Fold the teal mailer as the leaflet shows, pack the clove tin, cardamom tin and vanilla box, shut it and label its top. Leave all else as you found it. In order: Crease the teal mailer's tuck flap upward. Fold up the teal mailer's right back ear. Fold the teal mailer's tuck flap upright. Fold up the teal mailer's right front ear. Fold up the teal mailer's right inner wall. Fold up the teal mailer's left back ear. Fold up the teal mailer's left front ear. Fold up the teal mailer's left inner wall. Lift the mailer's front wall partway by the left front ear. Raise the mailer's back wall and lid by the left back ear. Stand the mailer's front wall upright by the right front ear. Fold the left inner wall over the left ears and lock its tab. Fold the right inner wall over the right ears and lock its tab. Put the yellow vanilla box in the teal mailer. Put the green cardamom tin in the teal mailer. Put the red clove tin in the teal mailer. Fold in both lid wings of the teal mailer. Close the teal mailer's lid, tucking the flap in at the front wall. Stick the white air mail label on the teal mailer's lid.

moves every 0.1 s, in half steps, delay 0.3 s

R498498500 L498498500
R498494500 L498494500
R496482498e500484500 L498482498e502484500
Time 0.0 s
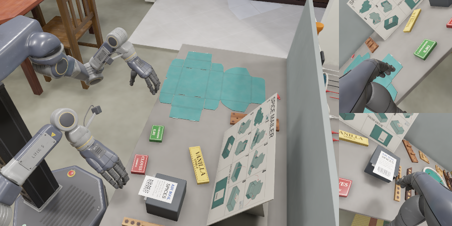C546 R447696377500600500588500453096t515488623i521606624m504606625r487607622l472604602e382664325 L465701488500600500412500547096t515512623i521394624m504394625r487393622l472396602e399709524

R496468498e498468498 L496468498e500468498
R498456498e500458500 L496454500e502458500
R498448500e502456502 L496446500e508452504
R498452500e502458502 L498452498e506454504
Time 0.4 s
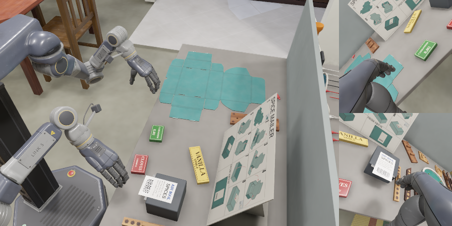C546 R447693377500600500588500453096t515488623i521606624m504606625r487607622l472604602e382662325 L465698488500600500412500547096t515512623i521394624m504394625r487393622l472396602e400707524

R498460500e500462500 L498460498e500460500
R496460498e500460500 L498460500e500460500
R496458498e500460500 L498456500e502458500
R496458498e500460500 L498458500e500460500
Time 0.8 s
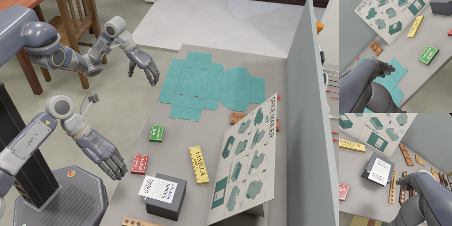C546 R447683378500600500588500453096t515488623i521606624m504606625r487607622l472604602e382652326 L465688488500600500412500547096t515512623i521394624m504394625r487393622l472396602e400697524

R498460500e500460500 L496458498e500460500
R498462500e500462500 L496462498e500462498
R498470500e498466500 L498470498e494468494
Re498480498 L498486500e494482494
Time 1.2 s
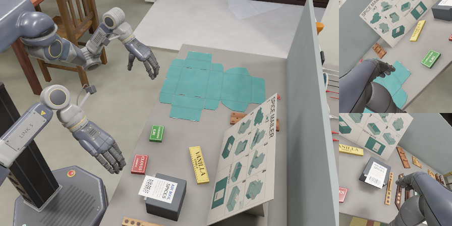C546 R447674377500600500588500453096t515488623i521606624m504606625r487607622l472604602e382644326 L465679488500600500412500547096t515512623i521394624m504394625r487393622l472396602e400688524

R496496498
hold
hold
hold
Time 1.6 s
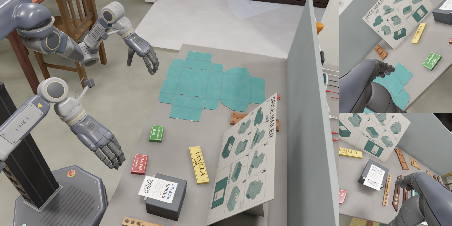C546 R447669377500600500588500453096t515488623i521606624m504606625r487607622l472604602e382636325 L465674488500600500412500547096t515512623i521394624m504394625r487393622l472396602e399682524

B500501500
B502505501
B505511504
B508518506
B510525507
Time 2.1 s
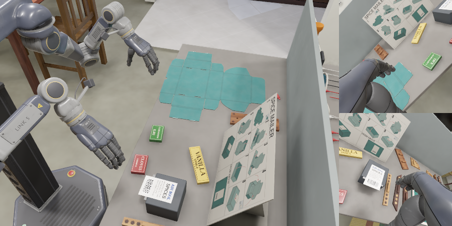C546 R447669377500600500588500453096t515488623i521606624m504606625r487607622l472604602e382636325 L465674488500600500412500547096t515512623i521394624m504394625r487393622l472396602e399682524

B512532509
B514537511
B517542513
B519547514
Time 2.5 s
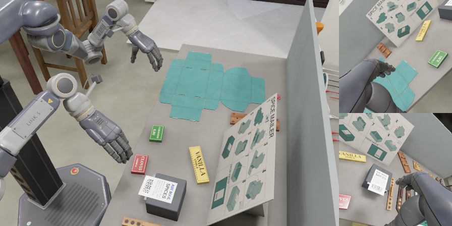C546 R454669384500600500589500454096t515488623i521606624m504606625r487607622l472604602e390636331 L470674495500600500411500546096t515512623i521394624m504394625r487393622l472396602e404682530

B520552516
B521555517
B523559518
B524562518
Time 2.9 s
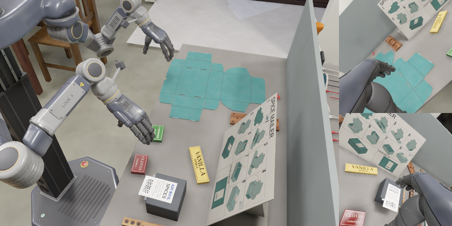C546 R471669401500600500591500458096t515488623i521606624m504606625r487607622l472604602e409636346 L482674513500600500409500542096t515512623i521394624m504394625r487393622l472396602e415682545

L498498500 B524564519
B525564519
B525565520
B525566520
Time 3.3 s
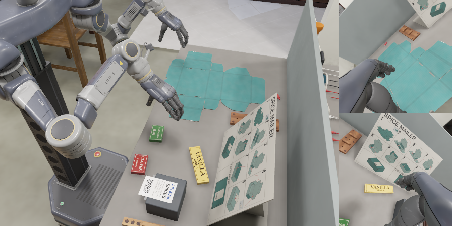C546 R493669427500600500593500463096t515488623i521606624m504606625r487607622l472604602e435636369 L499674539500600500407500537096t515512623i521394624m504394625r487393622l472396602e430682568

B525565519
B525563519
B524561519
B523558518
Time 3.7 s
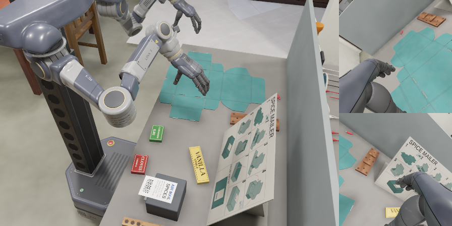C546 R517669457500600500595500469096t515488623i521606624m504606625r487607622l472604602e462636395 L516674570500600500405500532096t515512623i521394624m504394625r487393622l472396602e445682594

B521555516
B519551515
B518546514
B516541512
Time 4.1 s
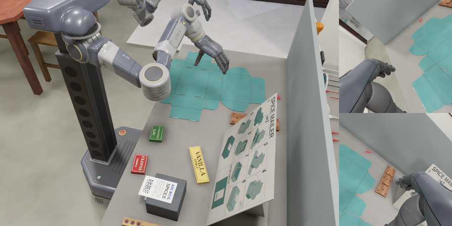C546 R538669487500600500597500474096t515488623i521606624m504606625r487607622l472604602e486636422 L530674599500600500403500526096t515512623i521394624m504394625r487393622l472396602e458682619

B514536511
B512530509
B510523507
B507517505
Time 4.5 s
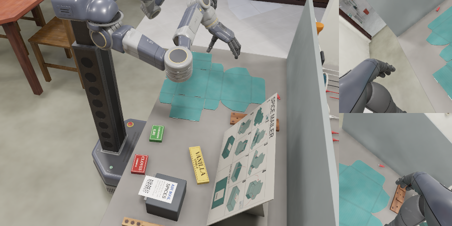C546 R552669511500600500598500478096t515488623i521606624m504606625r487607622l472604602e503636443 L540674622500600500402500522096t515512623i521394624m504394625r487393622l472396602e467682639

B504511503
hold
hold
hold
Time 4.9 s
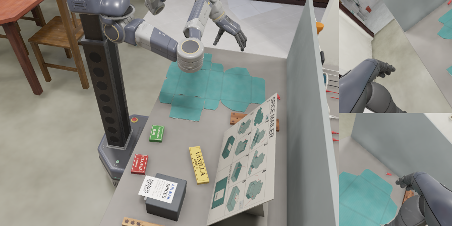C546 R559669523500600500598500481096t515488623i521606624m504606625r487607622l472604602e512636454 L544674634500600500402500520096t515512623i521394624m504394625r487393622l472396602e471682649

hold
hold
hold
hold
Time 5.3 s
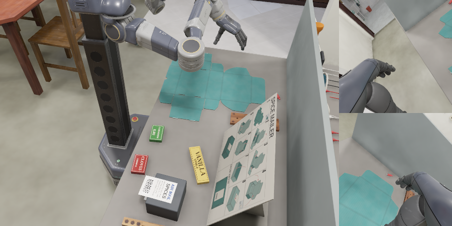C546 R560669524500600500598500481096t515488623i521606624m504606625r487607622l472604602e513636455 L544674635500600500402500520096t515512623i521394624m504394625r487393622l472396602e472682650

hold
hold
hold
R500500500502498501500
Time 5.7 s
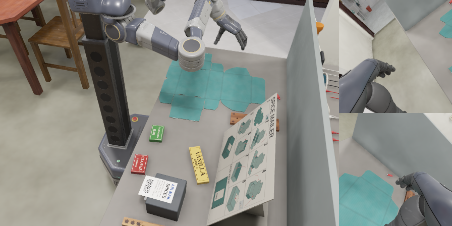C546 R560669524500600500598500481096t515488623i521606624m504606625r487607622l472604602e513636456 L545674635500600500402500519096t515512623i521394624m504394625r487393622l472396602e472682650

R505504503502494499500e498524501
R511506505504490499500e495548503
R514508504506486500500e492558506
R518512501507484498500e486566505
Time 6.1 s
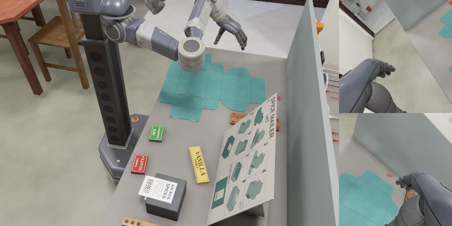C546 R560669524499600500598501481096t515488623i521606624m504606625r487607622l472604602e513637455 L545674635500600500402500519096t515512623i521394624m504394625r487393622l472396602e472682650

R524518496507484496500e481578510
R526524488507486496500e474588514
R525532475505486495500e466590518
R526540465502488494500e458590520
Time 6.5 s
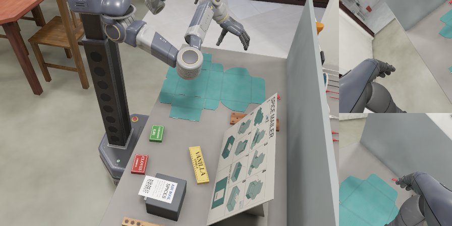C546 R564671526500600504600500491096t515488623i521606624m504606625r487607622l472604602e511648457 L545674635500600500402500519096t515512623i521394624m504394625r487393622l472396602e472682650

R522548456499492496500e454586525
R515556450496494499500e451578529
R510562447494496500500e449570528
R503562449494498500500e452560527
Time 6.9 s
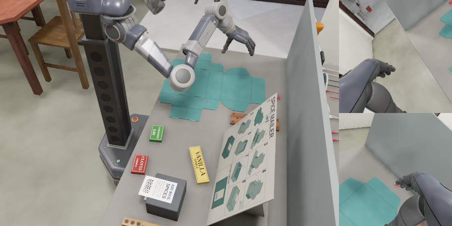C546 R570678521503600508600497502096t515488623i521606624m504606625r487607622l472604602e504668460 L545674635500600500402500519096t515512623i521394624m504394625r487393622l472396602e472682650

R498560452493498502500e456550526
R495552457493498502500e463538521
R492540469493500502500e471526515
R492524481e483514510
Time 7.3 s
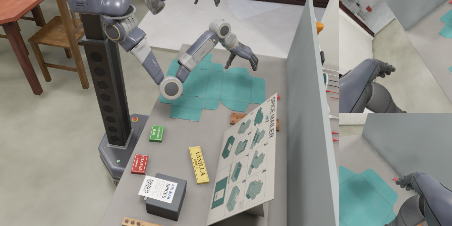C546 R573693509502600504600498505096t515488623i521606624m504606625r487607622l472604602e491686468 L545674635500600500402500519096t515512623i521394624m504394625r487393622l472396602e472682650

R496508491498500499500e493506504
hold
hold
hold
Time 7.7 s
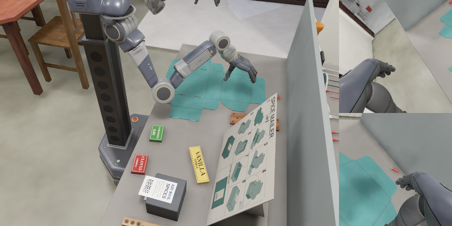C546 R572701503500600501600500506096t515488623i521606624m504606625r487607622l472604602e486690470 L545674635500600500402500519096t515512623i521394624m504394625r487393622l472396602e472682650

hold
R496498499
R494498498
hold
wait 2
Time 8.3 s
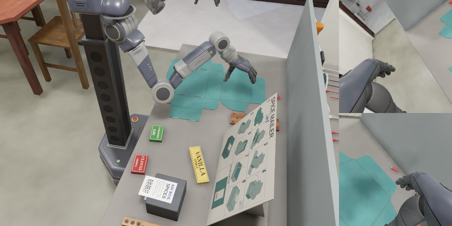C546 R572701503500600500600500506096t515488623i521606624m504606625r487607622l472604602e486690470 L545674635500600500402500519096t515512623i521394624m504394625r487393622l472396602e472682650

E488501
E462502
E429504
E403506
E392507
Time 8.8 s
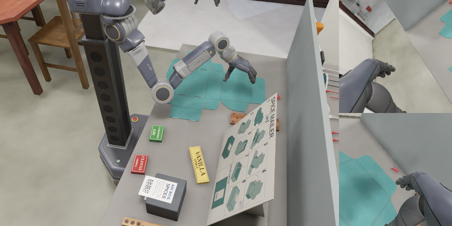C546 R571701503500600500600500506096t515488623i521606624m504606625r487607622l472604602e486690470 L545674635500600500402500519096t515512623i521394624m504394625r487393622l472396602e472682650

E400506
R498498498 E427505
hold
hold
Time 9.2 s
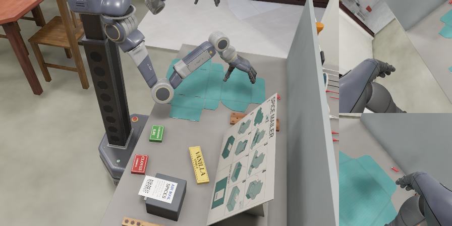C546 R572701503500600500600500506096t515488623i521606624m504606625r487607622l472604602e486690470 L545674635500600500402500519096t515512623i521394624m504394625r487393622l472396602e472682650

hold
hold
hold
hold
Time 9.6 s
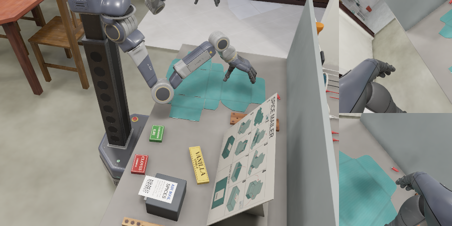C546 R572701503500600500600500506096t515488623i521606624m504606625r487607622l472604602e486690470 L545674635500600500402500519096t515512623i521394624m504394625r487393622l472396602e472682650

hold
Rm500499500
Ri498500500m500485500r500492501l500499501
Ri496500500m500453485r500462496l502480507
Ri495500500m501445465r502437471l505448498
Rm502458453r502447450l507438471
Ri498500500m502482464r502474451l505459452
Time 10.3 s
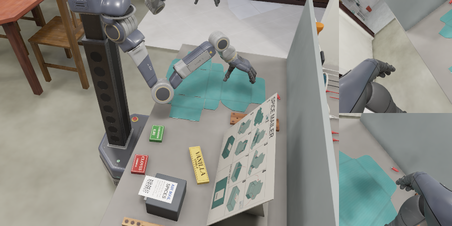C546 R572701503500600500600500506096t515488623i520606624m504596625r487601622l472603603e486690470 L545674635500600500402500519096t515512623i521394624m504394625r487393622l472396602e472682650

Rm501495483r501495473l502486462
Rm501499495l500500482
hold
R502502499t500508501i500492501m500500499r500501499l501501498 L499504487
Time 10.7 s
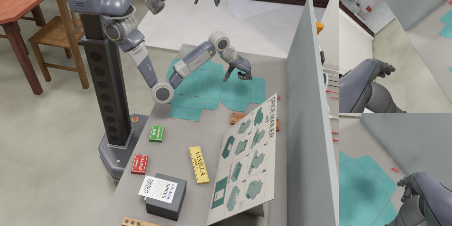C546 R571701503500600500600500506072t515488623i516605624m506544577r489540571l479538570e486690470 L545674635500600500402500519096t515512623i521394624m504394625r487393622l472396602e472682650

R510506498501500502500t500512501i500489501r500501499 L503514464500504500500
R514508497t500513501i500487501 L506524440500508500500
R516510496t500511497i499487491 L510534417500508500500
R516510496500500500500t500511491i500486486 L510538406500510500500
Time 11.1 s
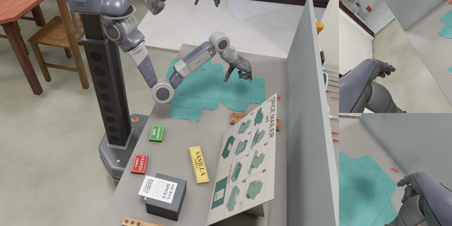C546 R572701503500600500600500506065t515492624i516600625m506544575r490540567l479539560e486690470 L545675633500600500402500520096t515512623i521394624m504394625r487393622l472396602e472682650

R518512497499500503500t501513483i501489484 L512540403502510499500e515524466
R523514498i500497492 L512540403501510497500e514522469
R526516496i500498496 L512540403499510498500
R528518495501500502500t499501500i500499500r500500499 L510540406500510500500
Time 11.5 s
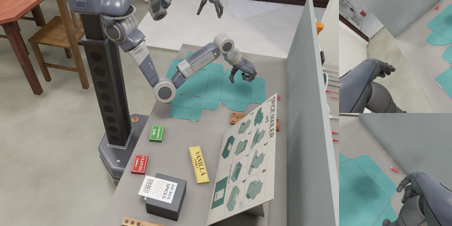C546 R576704502499600500600501506039t516509619i515581614m506543574r490540566l479539560e488689470 L548683615499600500404499527096t515512623i521394624m504394625r487393622l472396602e475688643

R530516495t499506500i501493497m500500498r500500497l500500498 L512540405500510500500
R528518495501500502500t499502499i500498499m500500499r500500499l500500499 L512540405499510498500
R526518496499500503500t501506497i501495498m500500498r500500498l500500498 L512540403499510498500
R527516498t500497499i499504501m500500501r500500501l500500501 L510540404500510500500e529506476
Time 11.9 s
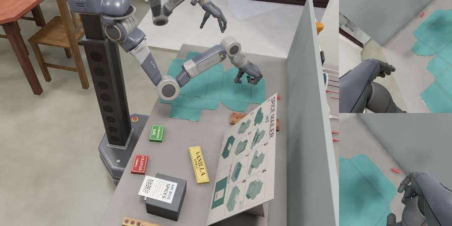C546 R583708501497600500600503506030t516516608i516578609m506544574r490540566l479539560e492687471 L551692594499600501406499534096t515512623i521394624m504394625r487393622l472396602e479692636

R529516497501500502500 L510540406500512500500e535502480
R529518497501500502500 L512542405497510499500e538502477
R529520497i500501500r500500501 L512542405497510499500e541500473
R526520496500500500500 L513542407499510498500e542496471
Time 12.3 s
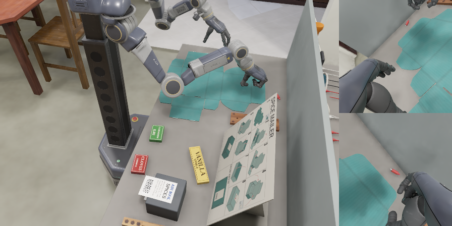C546 R589712501495600500600505506026t516519607i516575607m506543573r490540565l479539559e496684472 L554701573499600501409499541096t515512623i521394624m504394625r487393622l472396602e485695629

R526518496499500503500 L513542407499510498500e544494470
R526520496 L511552418499508498500
R527520498 L508570439499506498500
R521522498501500502500 L504568462497504499500
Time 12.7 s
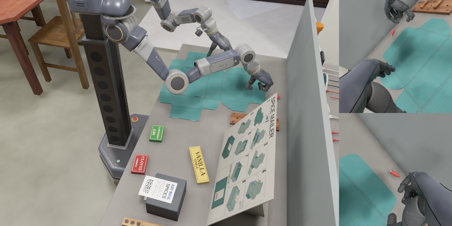C546 R596717500493600500600507506030t516516607i516578608m506544574r490540566l479539560e500680473 L557711552500600501413499549096t515512623i521394624m504394625r487393622l472396602e494695624

R514526499 L501544485
R508530499 L498524501
R506530500 L500516504500500500500
R506528500 L498512501
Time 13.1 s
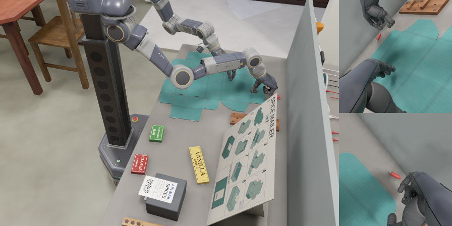C546 R602722499491600500599509506030t516516607i516578608m506544574r490540566l479539560e505676476 L559725539500600500415500552096t515512623i521394624m504394625r487393622l472396602e497696618

R506524500 L498516501
R504518499 L498518501
R500510500 L499520503
R500506500 L499524503
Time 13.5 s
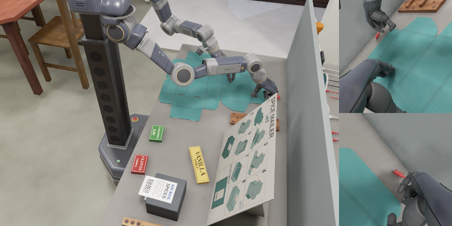C546 R604729499491600500599509506030t516516607i516578608m506544574r490540566l479539560e507675479 L559727540502600499415502553096t515512623i521394624m504394625r487393622l472396602e494697617

R499508498 L497526503m500498501
R499506498 L497526503
Lt500498501m501497502
hold
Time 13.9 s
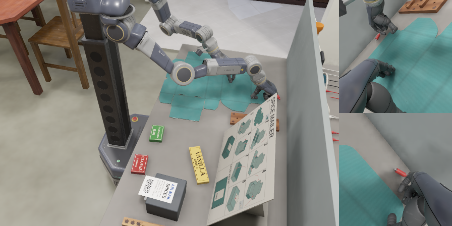C546 R604731499491600500599509506030t516516607i516578608m506544574r490540566l479539560e507675479 L559728539503600498415503552096t515514622i521394624m504395624r487393622l472396602e493697617

R500500500 Lt501497501m501496502
hold
R494504502 Lt500496501m500495502
R486508503
R482510503 Lm500494501
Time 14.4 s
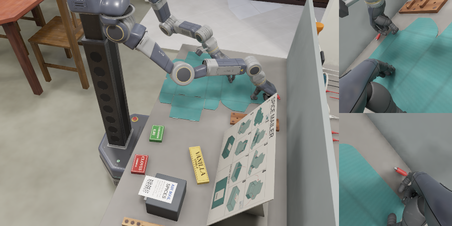C546 R604731499491600500599509506030t516516607i516578608m506544574r490540566l479539560e507675479 L559728539503600498415504552096t515514622i521394624m504396625r487393622l472396602e493697617

R482510503 L496528501t502496502
R488508502 Lm500494500e512496504
R490508502500500504500 Lt501496501m500493500
R492506501i500496500
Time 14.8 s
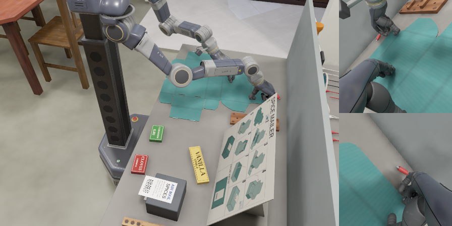C546 R601732500492600500599508506030t516516607i516578607m506544574r490540566l479539560e504677479 L559728540504600498415504552096t515513622i521394624m504395626r487393622l472396602e493698617

R492504501i501494500
R494502502 Lm500493500
R494500502i501491499 Lt501495502m500492500
R494496502
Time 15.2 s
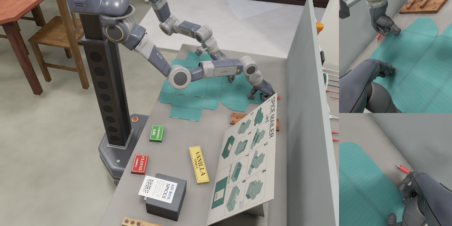C546 R600731500492600499599508506032t516516607i515582608m506544574r490540566l479539560e503679478 L559728540504600498415504552096t515513622i521394624m504395626r487393622l472396602e493697618

R496494501i502489498
R494492502i502488497 Lt501494502m500491500
R492490501i502487497
R490486502i502486496
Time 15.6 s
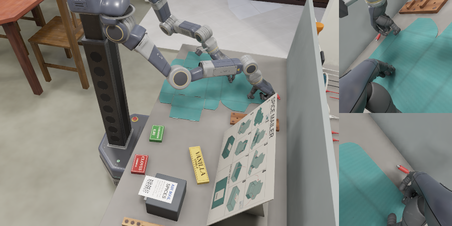C546 R600731500491600499599509506033t516516607i515583609m506544574r490540566l479539560e503679478 L559728539504600498415504552096t515513623i521394624m504395626r487393622l472396602e493697618

R486484503 Lm500490499
R483480505i502485496 Lt501494502
R480476508i503484495 Lm500491499
R476470505i500498500 Lt502493502
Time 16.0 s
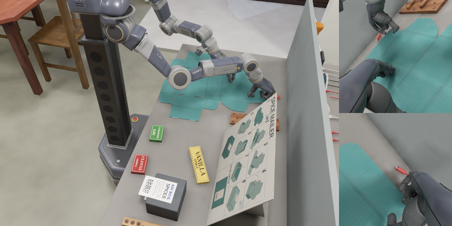C546 R600728500491600499599509506032t516516607i515583609m506544574r490540566l479539560e503679477 L559728539504600498415504552096t515513623i521394624m504395626r487393622l472396602e493697618

R472468505i499507502e485508484 Lm500498500
R464468507499500509500i498509503 Lm500501501
R457470510499500524500 Lm500503502
R451482513500500532500 Lt503492502m500504502
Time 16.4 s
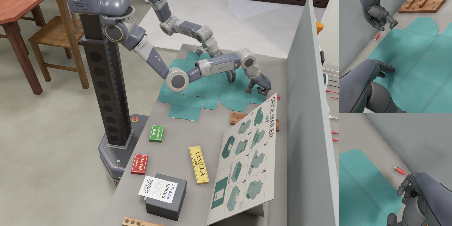C546 R595722501491600499599509506025t516516607i518568605m506544574r490540566l479539560e501681476 L559728539502600499415503553096t514513623i521394624m504387624r487393622l472396602e494697618

R446498515498500533500i500501500 Lm500506502
R447514512498500527500 Lm500507503
R451530511 Lt503491503m499508503
R460540507 Lt503490503m499509503
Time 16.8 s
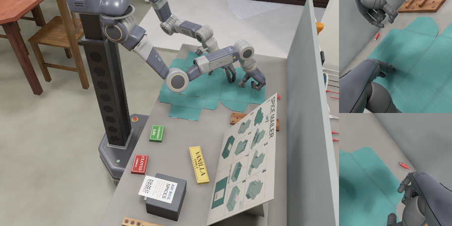C546 R585716503477597499597523506030t516516607i516577608m506544574r490540566l479539560e501679474 L559728539502600499415502553096t514514622i521394624m504386624r487393622l472396602e495697618

R472542505 Lm499510503
R484536502 Lt503489503m500512503
R492528501 Lm500513503
R500508500 Lt503488503m500514503
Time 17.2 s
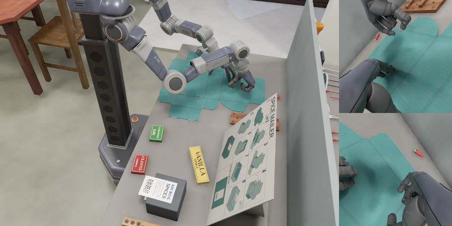C546 R574722506466594498594534505030t516516607i516578608m506544574r490540566l479539560e498683475 L559728539502600499415503553096t515514622i521394624m504387624r487393622l472396602e494697618

R506478500 Lt503487504m500515503
R520454496 Lt503486504m500516503
R542440492 Lt503485504m500517503
R558438488500500496500 Lt503485504m500518503
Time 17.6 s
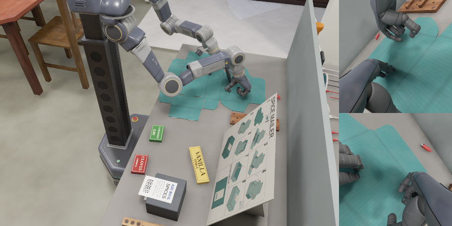C546 R571727506465594498594535505030t516516607i516578608m506544574r490540566l479539560e495686475 L559728539502600499415503553096t515514622i521394624m504388624r487393622l472396602e494697618

R565442485501500487500e538456492 Lt503485504m500520503
R545458484502496482500 Lt503484504m500521503
R510478481502488484500 Lm499522503
R482488475504480488500 Lm499522503
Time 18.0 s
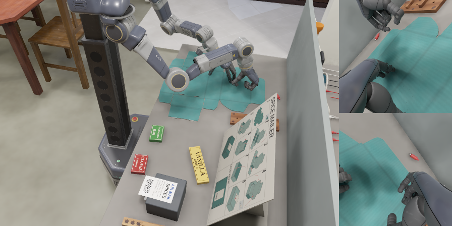C546 R580715504467594498594533505030t516516607i516578608m506544574r490540566l479539560e503678476 L559728539502600499415503553096t515514622i521394624m504388624r487393622l472396602e495697618

R469488465506474487500 Lm500523503
R464490463505472485500 Lm500522503
R464492463505470485500 Lm500521503
R463494465505468485500 Lm500520503
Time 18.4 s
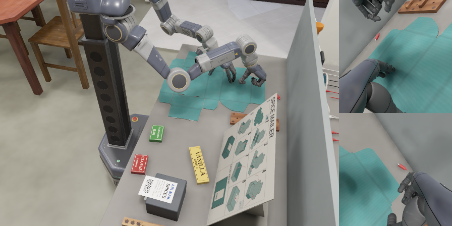C546 R584709500478598497596522514030t516516607i516578608m506544574r490540566l479539560e502678471 L559728539503600499415503553096t515514623i521394624m504390624r487393622l472396602e494697618

R460496468506468487500
R458502474505468490500
R457508478503468492500
R457514484503466492500 Lt503486504m500515503
